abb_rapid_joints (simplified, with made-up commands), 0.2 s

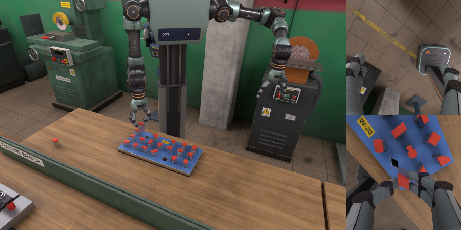R joints 2 1 109 1 -110 66, 422 -242 108, 1 0 -100, 42 -91 1, 12, tips 0 -15 145, 12 15 147, -12 14 146. L joints -23 84 112 -105 71 -67, 369 467 190, 0 0 -100, 0 -100 0, 126, tips 0 75 145, 12 -74 147, -12 -74 147. Torso joints 909. Base. Camera 1345 -229 730, -84 14 -53, 16 99 0
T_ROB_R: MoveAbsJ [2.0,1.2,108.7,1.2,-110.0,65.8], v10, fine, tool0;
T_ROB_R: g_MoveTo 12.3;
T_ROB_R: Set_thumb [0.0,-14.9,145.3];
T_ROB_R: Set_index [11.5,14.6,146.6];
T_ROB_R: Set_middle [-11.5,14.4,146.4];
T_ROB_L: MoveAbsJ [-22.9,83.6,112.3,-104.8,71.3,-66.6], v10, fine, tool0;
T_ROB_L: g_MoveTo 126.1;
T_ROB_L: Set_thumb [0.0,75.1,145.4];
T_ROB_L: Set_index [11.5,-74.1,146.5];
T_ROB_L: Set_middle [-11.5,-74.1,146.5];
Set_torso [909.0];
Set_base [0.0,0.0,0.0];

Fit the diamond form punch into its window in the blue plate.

T_ROB_R: MoveAbsJ [1.6,-3.7,104.8,-3.9,-105.6,63.6], v200, fine, tool0;
T_ROB_R: g_MoveTo 0.0;
T_ROB_R: Set_thumb [0.0,-4.1,141.1];
T_ROB_R: Set_index [11.5,5.8,143.6];
T_ROB_R: Set_middle [-11.5,7.0,144.1];
T_ROB_L: MoveAbsJ [-22.9,83.7,112.5,-104.8,71.3,-66.3], v10, fine, tool0;
